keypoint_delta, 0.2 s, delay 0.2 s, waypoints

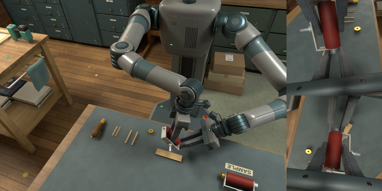R 71 787 512, -22 97 -6, -4 -8 -100, 39. L 102 846 506, -86 52 0, 5 8 100, 21. Camera 915, -5 72 69, 100 7 0

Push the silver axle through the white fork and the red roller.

R556502505406457489419463508 L500533517465403462472409503
